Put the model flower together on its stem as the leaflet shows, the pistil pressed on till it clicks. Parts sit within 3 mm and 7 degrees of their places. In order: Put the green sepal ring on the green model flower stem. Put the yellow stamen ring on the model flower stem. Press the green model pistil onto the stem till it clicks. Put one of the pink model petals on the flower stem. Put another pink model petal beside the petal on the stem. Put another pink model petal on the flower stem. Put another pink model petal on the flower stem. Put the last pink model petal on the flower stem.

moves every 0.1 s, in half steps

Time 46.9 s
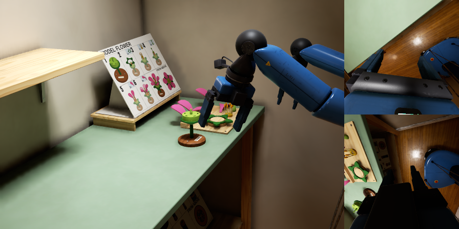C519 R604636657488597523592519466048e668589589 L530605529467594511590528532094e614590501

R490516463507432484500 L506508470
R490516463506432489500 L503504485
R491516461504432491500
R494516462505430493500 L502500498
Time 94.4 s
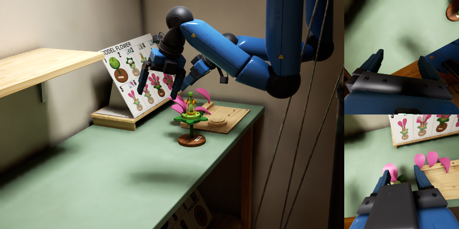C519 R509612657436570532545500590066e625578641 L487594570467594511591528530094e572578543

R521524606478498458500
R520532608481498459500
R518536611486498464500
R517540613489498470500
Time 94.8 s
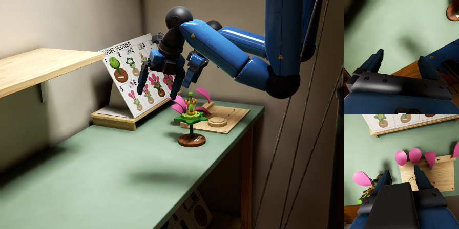C519 R514619683463591517542500591066e609578644 L487594570468594511591528531094e572578543

R514544612489500470500
R511546606489500468500
R507550597489498468500
R505554587486498466500
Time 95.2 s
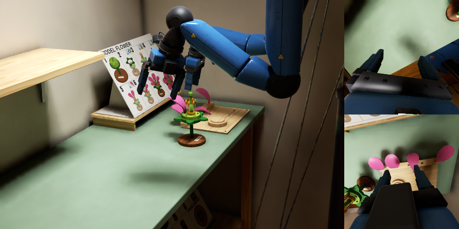C519 R516628704482598509541499591066e591573658 L487594570467594511591528530094e572578543

R502556565488500472500
R501558543492500481500
R503552522496500491500
R501542506499500496500
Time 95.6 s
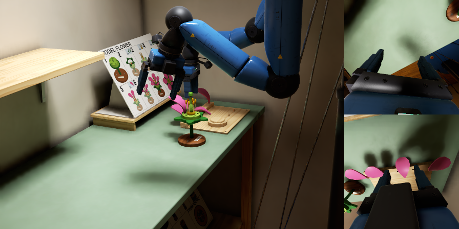C519 R517641717501600499540500592066e578565670 L487594571468594511591528530094e572578543

R502532500
R500520498
R500512500
R498508500
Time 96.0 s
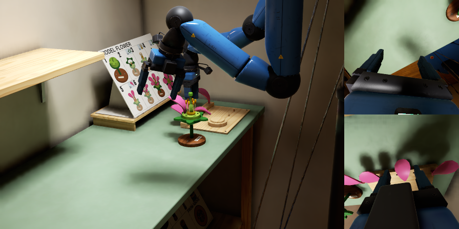C519 R517648717502600499540500592066e576563672 L487594570467594511591528530094e572578543

hold
R500502500
hold
hold
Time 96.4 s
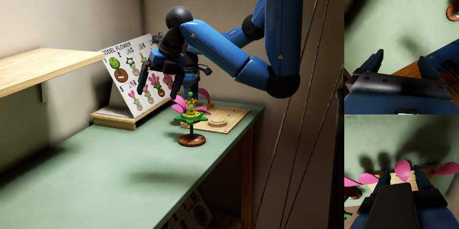C519 R517649717502600499540500592066e576563672 L487594570468594511591528530094e572578543

R502512500
R502526500
R502532500
R502534500
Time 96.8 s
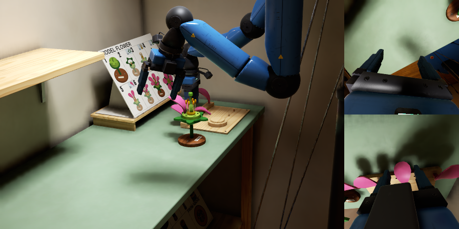C519 R517653717502600499540500592066e574561673 L487594570467594511591528530094e572578543

R502528500
R500520500500502500500
R500512500
R500506500500500500500
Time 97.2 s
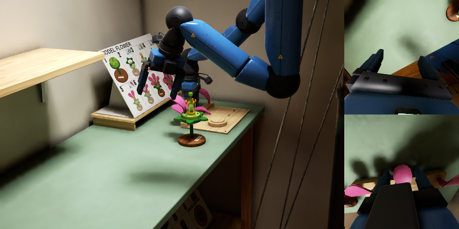C519 R517658717502600499541500591066e571558676 L487594570467594511591528530094e572578543

hold
R500500500
R500500500500500500460
R500500500500500500460
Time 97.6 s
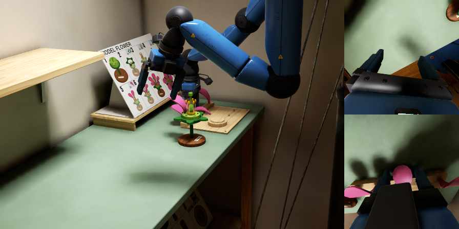C519 R517659717502600499541500591066e570557676 L487594570467594511591528530094e572578543

R500500500500500500460
hold
hold
R502498500500500500460
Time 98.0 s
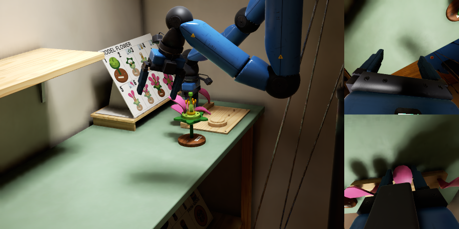C519 R517659717502600499541500591053e570557677 L487594570468594511591528530094e572578543

R502498500500500500490
R500500500500500500490
R500500500500500500490
hold
hold
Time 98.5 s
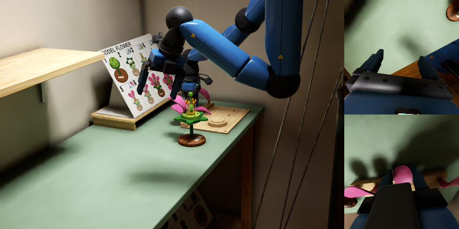C519 R517659717502600499541500591053e570557676 L487594570467594511591528530094e572578543

hold
hold
R500490500
R500480500
R500468500
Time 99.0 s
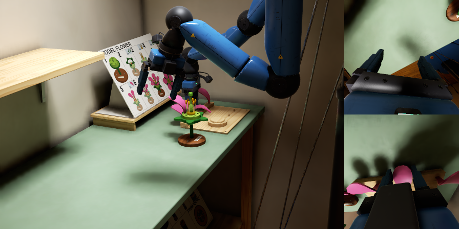C519 R517657717502600499541500591053e572559675 L487594570468594511591528530094e572578543

R502456498500498502500
R503440493499494506500
R505428485500492508500
R498422464501484514500
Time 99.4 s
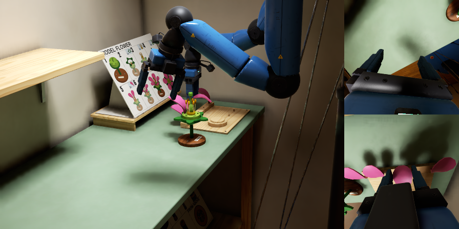C519 R518642715496600500536502593053e581567668 L487594570468594511591528530094e572578543

R489420439503476522500
R476424419504470528500
R465428405507466531500
R459432396506464529500
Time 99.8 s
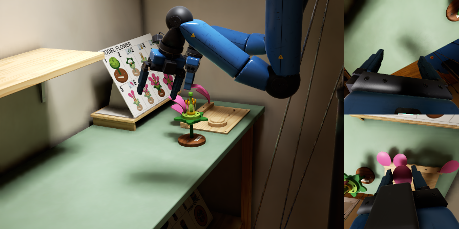C519 R512625696475597501513502599053e593574656 L487594570468594511591528531094e572578543

R458434393506462527500
R457438391499460525500
R457442387491456523500
R459446380481450525500
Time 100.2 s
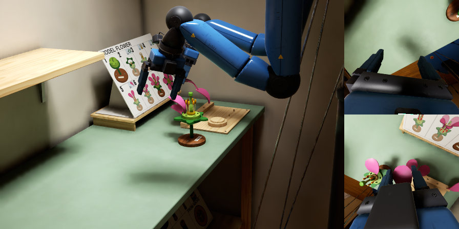C519 R504613675461592492486503599053e598576649 L487594570467594511591528530094e572578543

R462450373473446528500
R466456372468444532500
R472462373465446536500
R484480383469456536500
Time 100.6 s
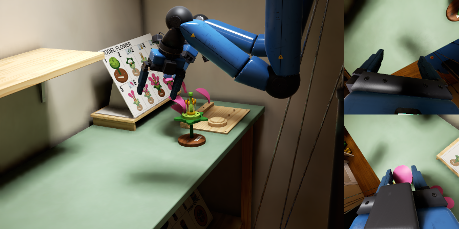C519 R496603644451572451442515580053e598576647 L487594570468594511591528530094e572578543

R497502394474468532500
R511524422482480522500
R521542454490490512500
R518544482495496507500
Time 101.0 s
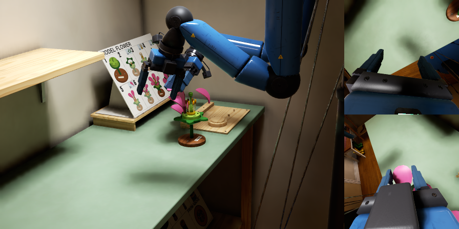C519 R499609630449559437429514570053e605578644 L487594570467594511591528530094e572578543

R512534499497498503500
R508522507
R503514505
R500508502
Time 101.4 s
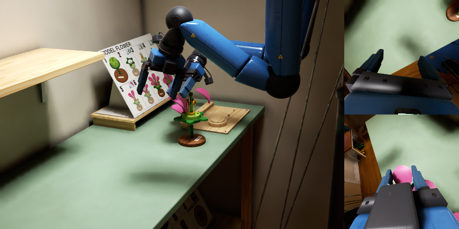C519 R500613631449558436429514569053e606578644 L487594570467594511591528530094e572578543

R502504500
R502502500
hold
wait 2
R500500500
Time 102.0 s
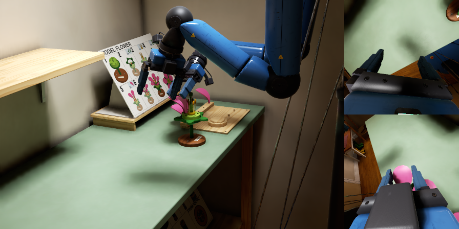C519 R501614631449558436429514569053e607578644 L487594570467594511591528530094e572578543

hold
hold
R500502500
R500506500
R500508500502500500500
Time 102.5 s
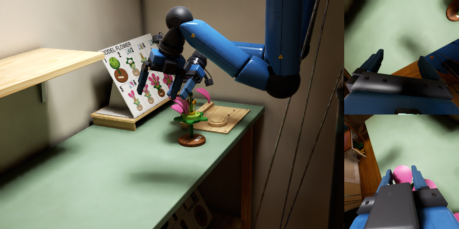C519 R501615631449558436429514569053e606578644 L487594570467594511591528530094e572578543

R500510500
R500512500
R500508502
R502504502
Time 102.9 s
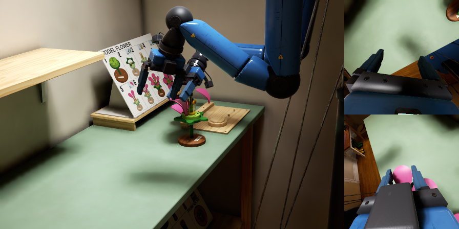C519 R500617631450559437429514569053e606578644 L487594570468594511591528530094e572578543

R502502502
R503504503
hold
R498504502
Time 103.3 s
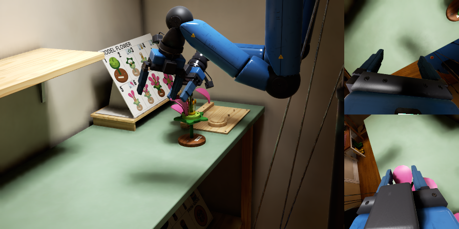C519 R501617631449558436429514569053e606578644 L487594570467594511591528531094e572578543

R498506502
R498506502503500503500
R500504500505500505500
R503502497508500507500
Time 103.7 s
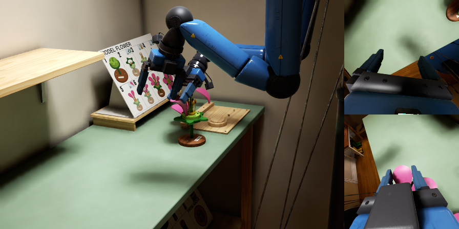C519 R501618631449559437429512569053e607578644 L487594570468594511591528530094e572578543

R505502495508500510500
R505504495508500510500
R505504495508500507500
R505506497508500507500
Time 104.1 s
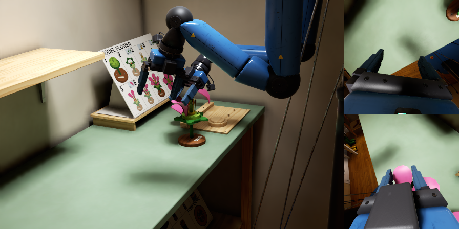C519 R502619630444559442429502570053e611578642 L487594570467594511591528530094e572578543

R503508497
R502508498
hold
hold
R500500500500500500510
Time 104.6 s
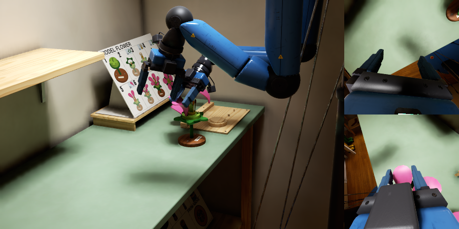C519 R502621630444559442428500570053e612578642 L487594570467594511591528530094e572578543

hold
hold
hold
hold
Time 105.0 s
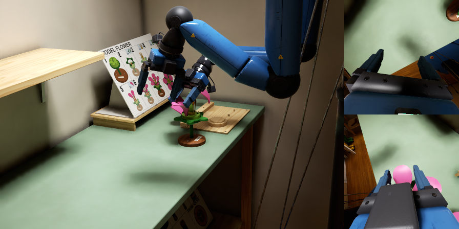C519 R502621630444559442428500570063e612578642 L487594570467594511591528530094e572578543

R505494505
R515484513500500500493
R518472527502504498500
R513456542504508491500
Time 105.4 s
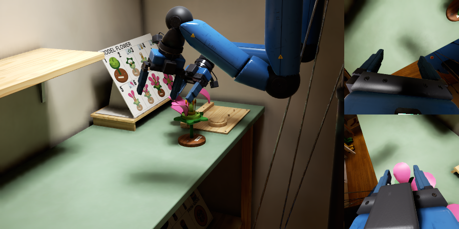C519 R505616634444561444430501571063e614578642 L487594570468594511591528530094e572578543

R500456555509518477500
R486468565515532464500
R475482571518542459500
R470494578520550459500
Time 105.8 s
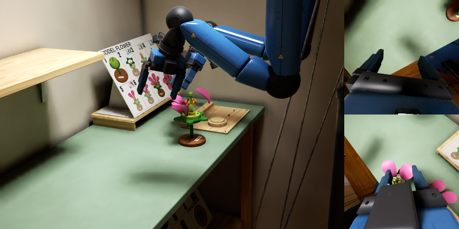C519 R502610649450580466452508587056e607578644 L487594570467594511591528530094e572578543

R471506584520554461500
R474516588518558463500
R479526589512558462500
R481532588505558460500
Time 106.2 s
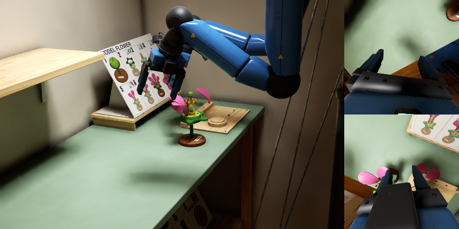C519 R497614666464593491490506599056e593575648 L487594570467594511591528531094e572578543

R484540583501558459500
R486548577497556458500
R490550566496548462500
R493550553500538471500
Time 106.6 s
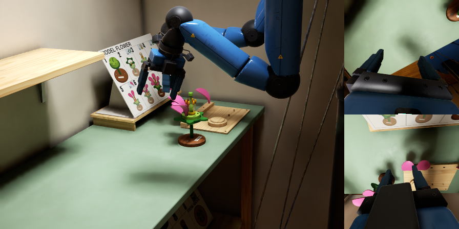C519 R494625684496600499536503593056e573566656 L487594570467594511591528530094e572578543

R498548537502524481500
R502544520500512490500
R502534508
R500522502
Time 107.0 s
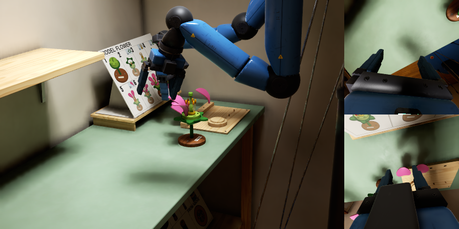C519 R494634688503600499544500590056e565560661 L487594570467594511591528530094e572578543

R500514500502500500500
R500508500
R500506498
hold
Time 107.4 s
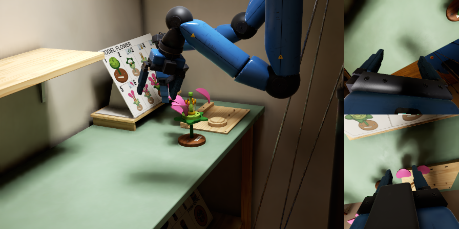C519 R494636688503600499544499590056e564560661 L487594570468594511591528530094e572578543

R500500500
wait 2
R502502500
R503514497498500502500
R503526497497500503500
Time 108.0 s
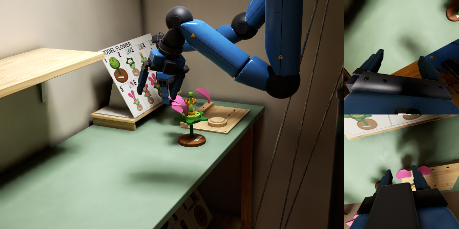C519 R494639688502600499544500590056e565560661 L487594570467594511591528530094e572578543

R505528497
R505524497
R509520494
R511514494
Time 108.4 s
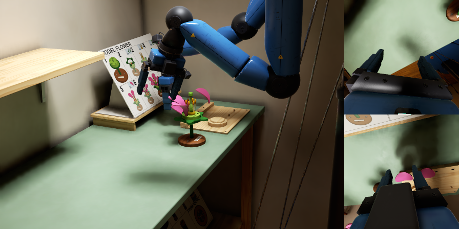C519 R496644687502600498544501590056e565560661 L487594570468594511591528530094e572578543

R511510494
R511508495
R509506496
R507504496500500502460
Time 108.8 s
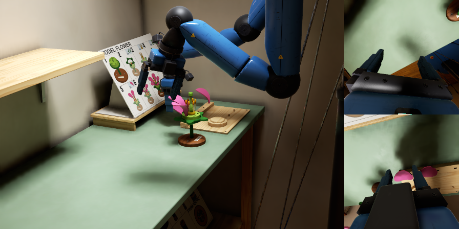C519 R498646686502600498544501590056e567562660 L487594570467594511591528530094e572578543

R504504499500500502460
R503502503500500500460
hold
hold
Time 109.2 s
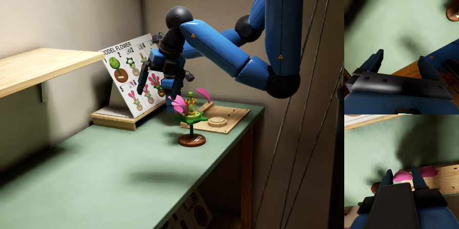C519 R498646686501600498544501590051e568562660 L487594570467594511591528530094e572578543

R502500500500500500490
R502500500500500500490
R502500500500500500490
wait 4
R500486500
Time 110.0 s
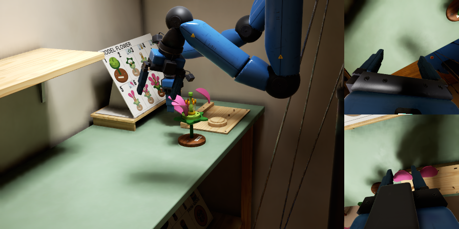C519 R498646686501600498544501590051e568563660 L487594570468594511591528530094e572578543

R502468500500498500500
R505448493500492500500
R511436483502484502500
R520434469506464507500
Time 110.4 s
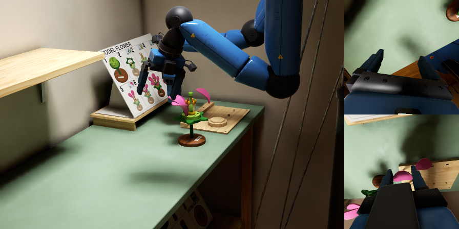C519 R500634684500600500535501594051e573566657 L487594570468594511591528530094e572578543

R529440457508444510500
R532450452511434512500
R530458452511432514500
R530464452511430514500
